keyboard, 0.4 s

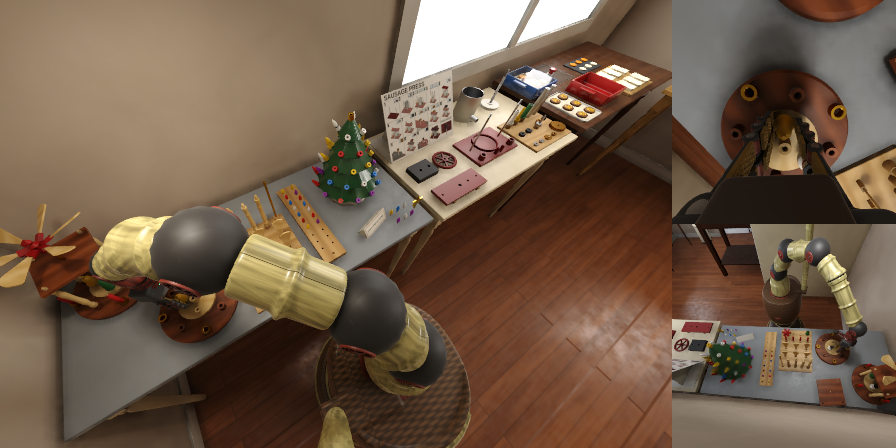R -494 789 228, 0 100 1, -4 -1 100, 31. Base. Camera 1589, 0 84 55, 100 -1 0

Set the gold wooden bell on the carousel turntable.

> z17
